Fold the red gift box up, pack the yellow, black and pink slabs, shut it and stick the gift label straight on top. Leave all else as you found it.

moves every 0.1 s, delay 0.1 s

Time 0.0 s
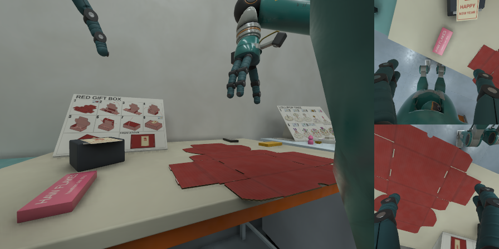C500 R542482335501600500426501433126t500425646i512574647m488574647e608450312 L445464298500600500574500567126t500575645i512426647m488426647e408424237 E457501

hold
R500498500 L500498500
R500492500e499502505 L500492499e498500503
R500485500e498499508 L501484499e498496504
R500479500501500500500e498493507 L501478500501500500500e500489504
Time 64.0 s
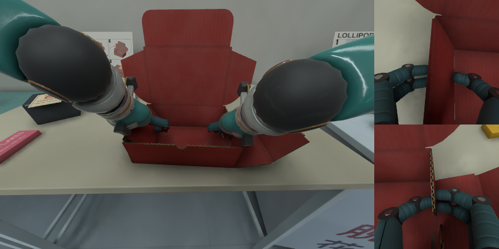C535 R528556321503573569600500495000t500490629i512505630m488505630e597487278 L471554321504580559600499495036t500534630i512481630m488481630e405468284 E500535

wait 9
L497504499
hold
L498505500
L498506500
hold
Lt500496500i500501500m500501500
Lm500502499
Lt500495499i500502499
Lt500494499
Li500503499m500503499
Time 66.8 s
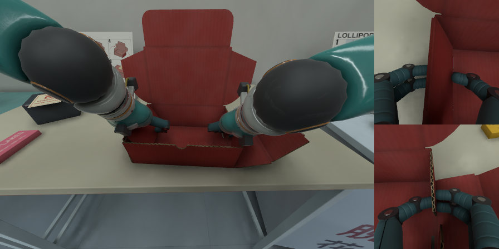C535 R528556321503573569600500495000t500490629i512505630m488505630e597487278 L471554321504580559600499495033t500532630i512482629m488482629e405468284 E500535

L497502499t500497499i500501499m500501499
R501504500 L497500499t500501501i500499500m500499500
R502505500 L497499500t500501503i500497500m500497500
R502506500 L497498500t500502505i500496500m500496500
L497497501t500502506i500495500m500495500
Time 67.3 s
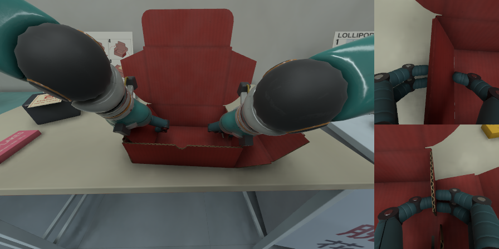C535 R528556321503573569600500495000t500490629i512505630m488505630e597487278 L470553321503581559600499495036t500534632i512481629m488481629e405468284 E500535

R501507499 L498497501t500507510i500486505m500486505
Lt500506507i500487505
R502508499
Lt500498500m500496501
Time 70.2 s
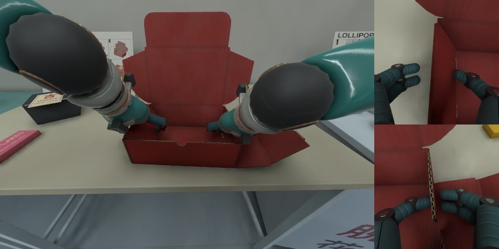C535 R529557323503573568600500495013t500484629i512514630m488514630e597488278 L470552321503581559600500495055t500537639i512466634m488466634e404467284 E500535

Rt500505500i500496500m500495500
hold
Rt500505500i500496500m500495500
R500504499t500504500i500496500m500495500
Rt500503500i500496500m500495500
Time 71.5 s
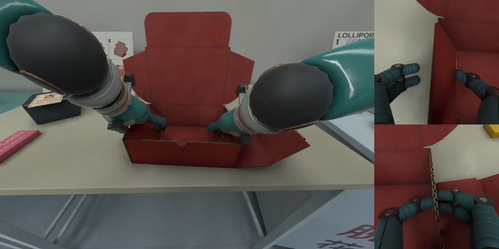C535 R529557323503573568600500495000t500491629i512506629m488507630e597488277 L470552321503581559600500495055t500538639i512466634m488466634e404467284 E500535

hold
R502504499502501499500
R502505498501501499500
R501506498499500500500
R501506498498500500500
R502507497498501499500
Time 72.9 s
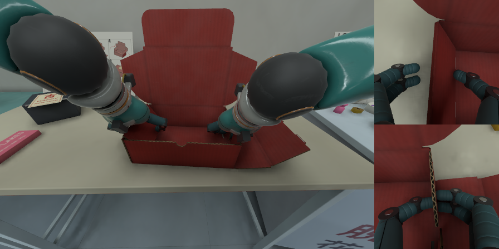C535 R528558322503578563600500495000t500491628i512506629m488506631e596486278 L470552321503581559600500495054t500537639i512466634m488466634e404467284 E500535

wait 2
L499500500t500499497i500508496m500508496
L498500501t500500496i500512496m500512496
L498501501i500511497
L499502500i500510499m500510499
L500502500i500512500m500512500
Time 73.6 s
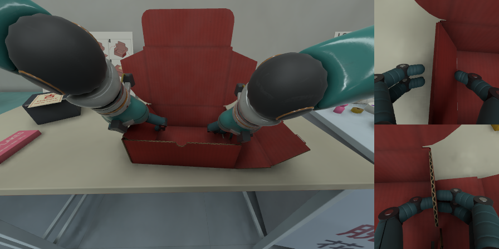C535 R528558322503578563600500495000t500491628i512506629m488506631e596486278 L469552321503581559600500495046t500538636i512475631m488475631e404467283 E500535

Li500512500m500512500
L500501500t500494497i500499499m500499499
L500502500t500488496i500499498m500499498
Lt500482493i500502496m500502496
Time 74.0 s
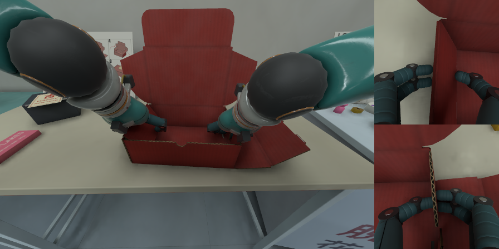C535 R528558322503578563600500495000t500491628i512506629m488506631e596486278 L469553321503581559600500495035t500538635i512486631m488486631e404467283 E500535

L500502501t500481493i500508495m500508495
Lt500487495i500507496m500507496
L499502500t500485491i500512497m500512497
L499502500t500486491m500512497
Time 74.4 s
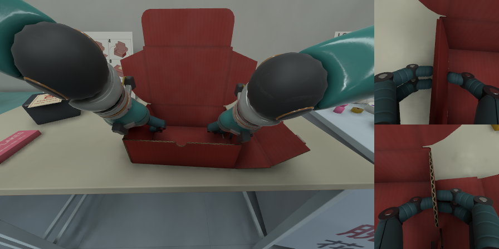C535 R528558322503578562600500495000t500491629i512506629m488506631e596486278 L469554321503581558600500495019t500524630i512488627m488488627e404468284 E500535

Lt500485491i500512497m500512497
L501503500t500485492i500512497m500512496
Lm500512496
L503504500t500485491
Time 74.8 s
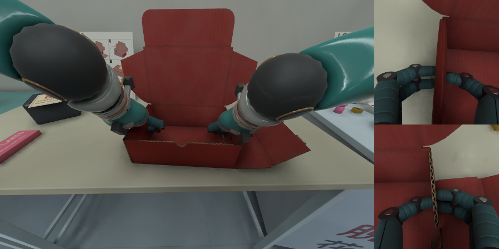C535 R529558322503578562600500495000t500491629i512506629m488506631e597486278 L469554321503581559600500495013t500522629i512492627m488491627e404468283 E500535

L503505500
Ri500492497m500489492 Lt500487492i500509496m500510496
L503505500t500488493i500508497m500509497
Lt500490494m500508497
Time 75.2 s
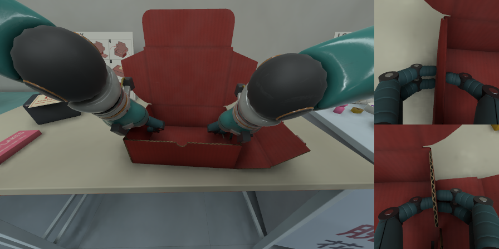C535 R529558322503578562600500495000t500491629i512506629m488506631e597486278 L468554322503581559600500496011t500521629i512493628m488492628e404468283 E500535

Lt500490495i500507498m500508498
Lt500491496
Lm500507498
L503505500t500493497i500506498
L502507500500499502500t500495497i500505498m500505498
L500510500500498504500t500496498i500504499m500505499
L500513500t500497499i500503499m500504499
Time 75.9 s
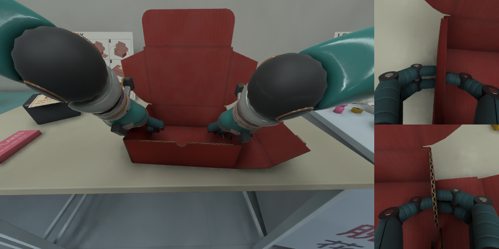C535 R529558322503578562600500495000t500491629i512506629m488506630e597486278 L468554322502581559600500496011t500520629i512493628m488492628e404468284 E500535

L500514499t500498501
L500513499t500499501i500502500m500503499
L500513499t500498499i500501501m500502500
L500514499t500498499
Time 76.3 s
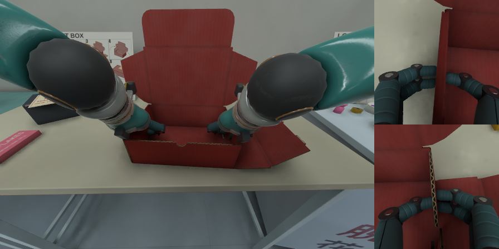C535 R529559322503578562600500495000t500491629i512506629m488506630e596487278 L468557322499581559600503497010t500521629i512493628m488493628e406470284 E500535

L500514500m500501500e506508502
L500513500t500499500
Lm500502500
hold
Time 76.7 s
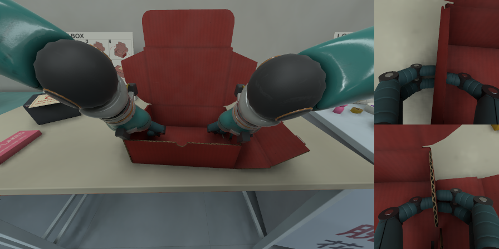C535 R529559322503578562600500495000t500491628i512506629m488506630e596487278 L468558321499582557600503497010t500519628i512492629m488492629e407469285 E500535

hold
R501504499t500506496i500496498m500494496 L500512501
R501503500500500500500t500499500i500499500m500499500
R500501500t500498500i500501500m500501500 L500513501
R500500500499500500500t500497500i500503500m500503500 L500514501
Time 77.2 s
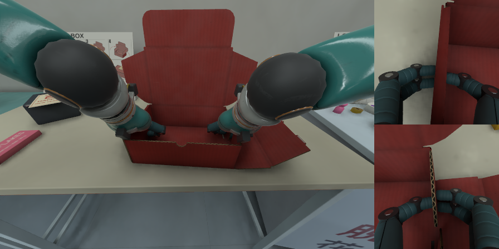C535 R529558322503578562600500495000t500490629i512506629m488506630e596486278 L468558321499583556600503497010t500519628i512492630m488492630e407469285 E500535

R500499501498500500500t500497500i500504500m500505500
R500497502498500500500t500494500i500507501m500509500
R500496502497500500500t500496500 L499515501
R500495502497500500500i500505501m500505500
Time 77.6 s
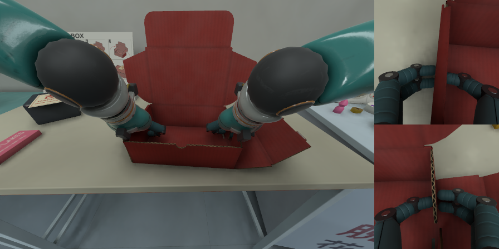C535 R528558322503580560600500495007t500486629i512510629m488511630e596485279 L468558321499583556600503497010t500519628i512492630m488492630e407469285 E500535

R500496502
Rt500500501
hold
L498515500504499501500
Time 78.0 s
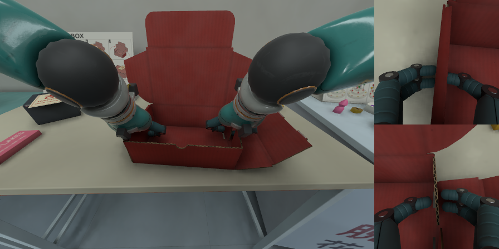C535 R528556322503581558600500495015t500483629i512515630m488516631e597484279 L469558322499583556600503497010t500519628i512493630m488492630e407469285 E500535

hold
Lt500497500i500504500m500505500
hold
Lm500504499
R500502502
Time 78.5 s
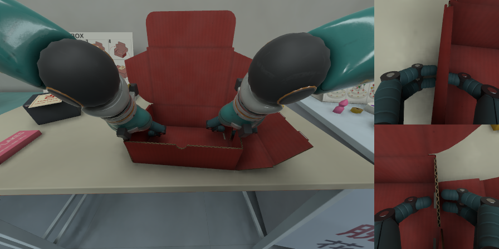C535 R528556322503581558600500495015t500484630i512515630m488516631e597484279 L469558322499583556600503498008t500519629i512494630m488493631e407469285 E500535

R499503503
Lt500497499
hold
hold
R500499499503500500500 L498514500
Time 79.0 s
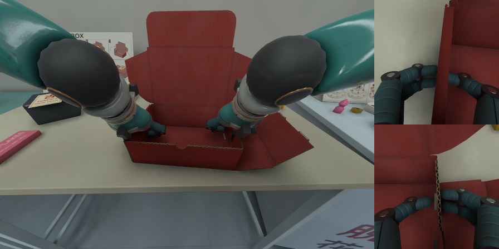C535 R528557322503581558600500495015t500484630i512515630m488516631e596484279 L469558322499583556600503498008t500519629i512494630m488493630e407469285 E500535

R500497497507500499500e500501500 L498512500
R501497496509500499500 L498511500
R500496496509500500500
R501500496508500500500e498504500 L498511500
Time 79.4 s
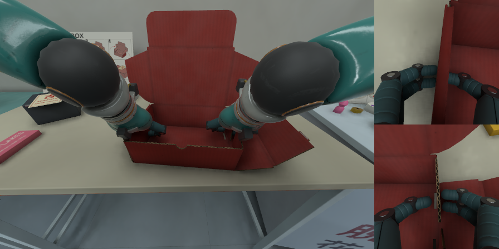C535 R528555321504576565600500495015t500484630i512515630m488516631e596485279 L469558321499583556600503498008t500519629i512494630m488493630e407469285 E500535

R499503497507500499500e493499504
R497506498506500500500e483484512
R499506500505500500500e477470517
R502505502e483477512
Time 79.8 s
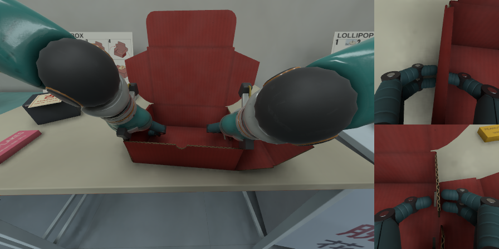C535 R528555319504569572600500495015t500484630i512515630m488516631e593483281 L469558321499583556600503498008t500519629i512494630m488493630e407469285 E500535

R503507502e493494505 L498511500
R502507503e498503501
R501506503
R501506503
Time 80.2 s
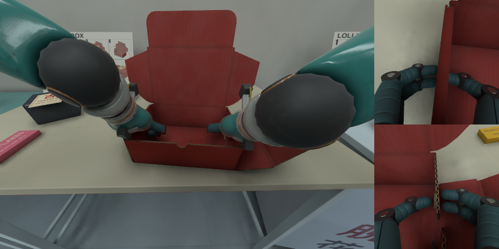C535 R528555320504567574600500495015t500484630i512515630m488516631e589476284 L469558322499583556600503498008t500519629i512494630m488493630e407469285 E500535

R501506503
R501506503
hold
hold
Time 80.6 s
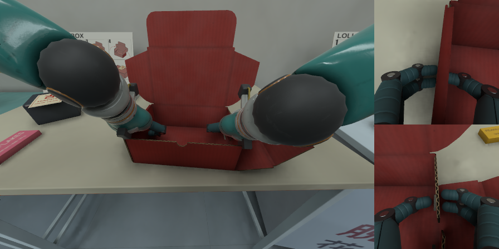C535 R529556321504568574600500495015t500484630i512515630m488516631e589476284 L469558322499583556600503498008t500519629i512494630m488493630e407469285 E500535

R501505501
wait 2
Rt500506499i500496500m500495500
hold
Rt500505500i500496500m500495500
Rt500503500i500495500m500495500
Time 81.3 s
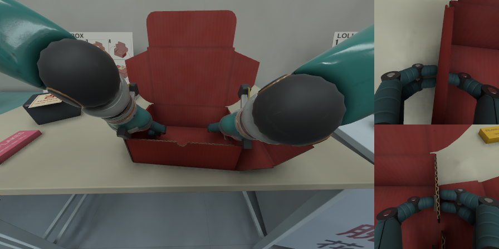C535 R529556322504568574600500495008t500488629i512513630m488513631e589476284 L469558322499583556600503498008t500519629i512494630m488493630e407469285 E500535

Rt500503500m500495500
Rt500503500i500495500m500495500
Rt500499500i500500501m500499500
Rt500503497i500497498m500497498
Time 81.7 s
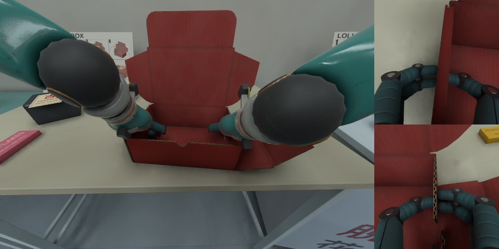C535 R529556322504568574600500495000t500491630i512508631m488508631e589476284 L469558322499583556600503498008t500519629i512494630m488493630e407469285 E500535

Rt500509493i500493495m500493495
Rt500512491i500490493m500490493
Rm500491494
Rt500511492i500490494m500490494
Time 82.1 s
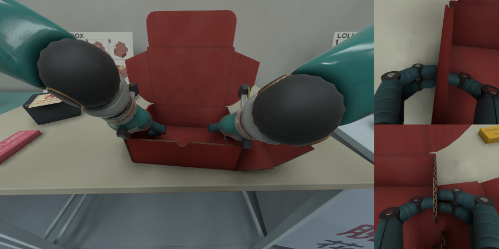C535 R529556322504568573600500495000t500492628i512507630m488507630e589476284 L469558321499583556600503498008t500519629i512494630m488493630e407469285 E500535

Rt500511493
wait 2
R500506500500500500500
R500507500499500500500
R500508499498500500500
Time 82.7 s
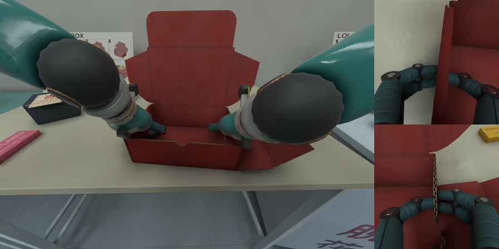C535 R529556322504568573600500494000t500492628i512508630m488507630e589476284 L469558322499583556600503498008t500519629i512494630m488493630e407469285 E500535

R500509499497500499500
R500510499496500499500 L498512500
R500510499497499500500
R500509499498499500500 L498513500
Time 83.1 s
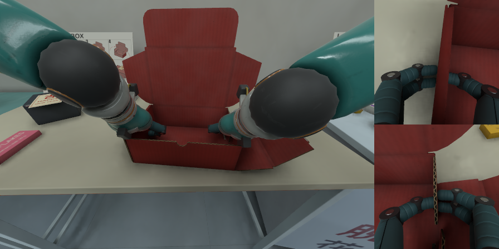C535 R529557321504572570600500494000t500492628i512508629m488507630e589475284 L469558322499583556600503498008t500519629i512494630m488493630e407469285 E500535

R500509499498500500500 L498514500
hold
L498515500
hold
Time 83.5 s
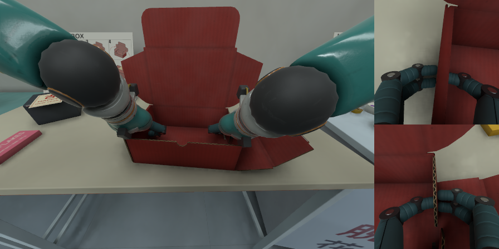C535 R529558321504573568600500494000t500492628i512508629m488507630e590475284 L469558322499583556600503498008t500519629i512494630m488493630e407469285 E500535

hold
hold
Ri500490496m500489493
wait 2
Lt500499499i500501499m500502499
Lt500500499i500501500m500501500
Lt500502500i500499500m500499500
Lt500503500i500497500m500497500
Lt500504500i500496500m500496500
Lt500507501i500487500m500487500
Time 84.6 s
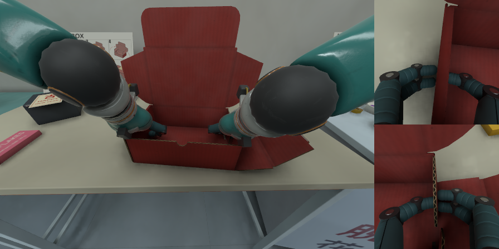C535 R529558321504573568600500494000t500492628i512508629m488507631e590475284 L469558322499583555600503498013t500522629i512492630m488491631e407469285 E500535

Rm500488492 Li500485500m500486500
Lt500501501
Lt500498500
Lm500498500
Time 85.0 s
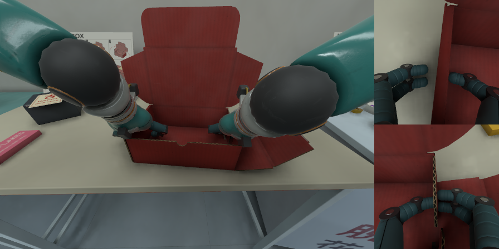C535 R529558321504573568600500494000t500492628i512507629m488507631e590475284 L469558322499583555600503497031t500527630i512479630m488479631e407469285 E500535

hold
Lt500499500
hold
Ri500491497m500488491 L497513500
L497511500
L498508500
L498504500
L499500500
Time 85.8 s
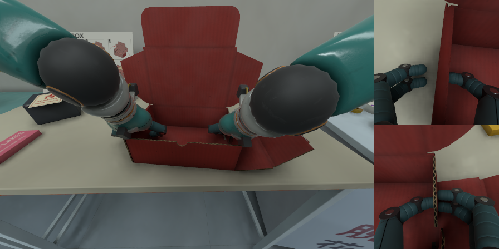C535 R529558321504573568600500494000t500492628i512507629m488507630e590475284 L468558321499583556600503498030t500524629i512477630m488477631e407469285 E500535

L499498500
L500496500
L500497500
L500499501
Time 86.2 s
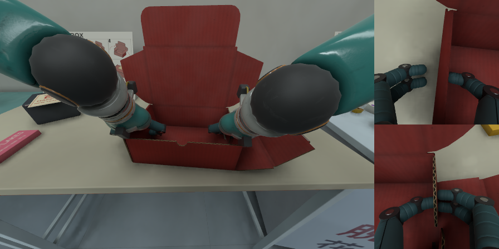C535 R529557321504573568600500494000t500492628i512507629m488507630e590475284 L468556321498582558600504498031t500525630i512477630m488477631e406469285 E500535

hold
hold
Lt500498500
hold
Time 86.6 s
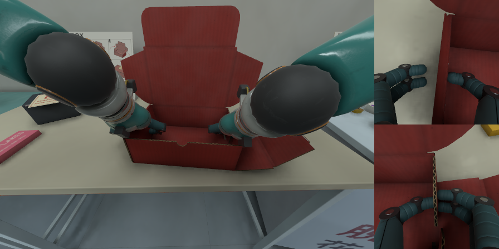C535 R529557321504573568600500494000t500492628i512507629m488507630e590475284 L468555321498581559600504498031t500525630i512477630m488477631e406469285 E500535

hold
hold
Lt500499499
L500503501
hold
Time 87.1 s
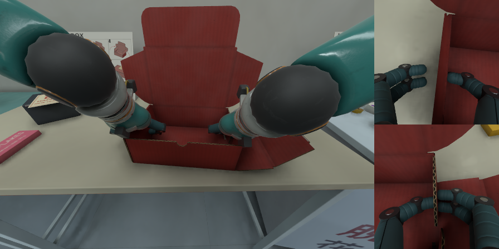C535 R529557321504573568600500494000t500492628i512507629m488507630e590475284 L468555321498581559600504498030t500524630i512477630m488477631e406469285 E500535

hold
hold
Rt500510494m500487490 L502502500
L505501500
L507500500
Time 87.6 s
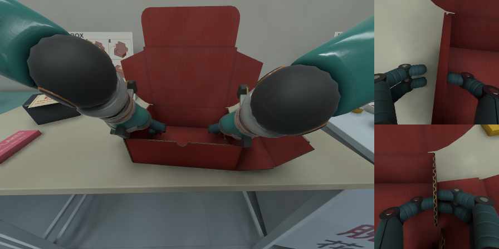C535 R529557321504573568600500494000t500492628i512507629m488507630e590475284 L469556321498581559600504498029t500524629i512477630m488477631e407469285 E500535

L507500500
L504501500
hold
Lt500500501
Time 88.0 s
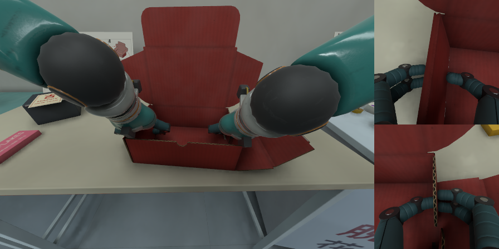C535 R529557321504573568600500494000t500492628i512507629m488507630e590475284 L471555321498581559600504498029t500524629i512477630m488477631e409470286 E500535

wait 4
Lt500501500
L500500501
hold
hold
Lt500499499
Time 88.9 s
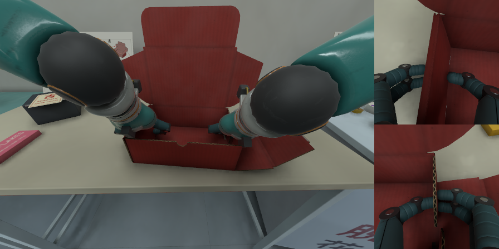C535 R529558321504573568600500494000t500492628i512507629m488507630e590475284 L471555321498581559600504498031t500525630i512477630m488477631e409470286 E500535

L499501502500503499500i500505500m500505500
L497501506500507497500
L495500507499507497500i500505500m500505500
L495500505499504498500i500505500m500505500
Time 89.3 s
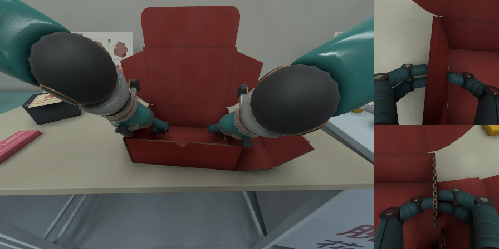C535 R529558321504573568600500494000t500492628i512507629m488507630e590475284 L471555322504581559600501492027t500525629i512481630m488481631e406469285 E500535

L497501502i500505500m500505500
L498502501i500505500m500505500
Li500505500m500505500
Rm500487489 L501502501i500505500m500505500
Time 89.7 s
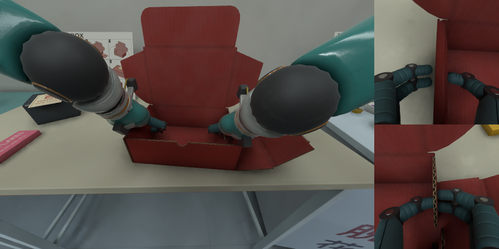C535 R529558321504573568600500494000t500492628i512507629m488507630e590475284 L470555323506581558599500490021t500525629i512486630m488486631e404468283 E500535

L501503500i500505500m500505500
L502503500i500505500m500505500
Lt500494499i500502499m500502499
Lt500488496i500505496m500506496
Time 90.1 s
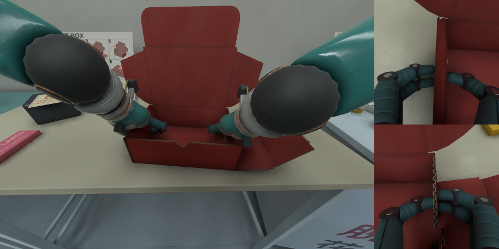C535 R529558321504573568600500494000t500492628i512507629m488507630e590475284 L470556323506581558599500490016t500524629i512491631m488491631e404469284 E500535

L502502500500500500500t500484493i500509494m500510493
Lt500486493i500511493m500512493
Lt500489495i500513494m500513493
L503500500m500513494
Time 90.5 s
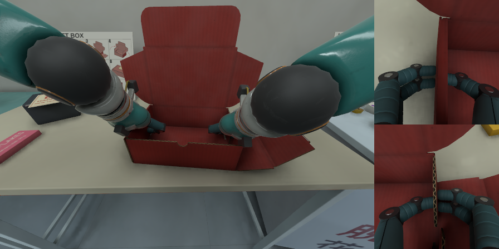C535 R529558321504573568600500494000t500492628i512507629m488507630e590475284 L470556323505581558600500490005t500514626i512493629m488493629e404469284 E500535

hold
Lt500489494
Lm500513492
L502501500500499501500t500491496i500511494m500511494
L501502501500497504500t500493497i500509495m500509495e512499506
L500505501500497505500t500494497
L500509501t500494498i500508496
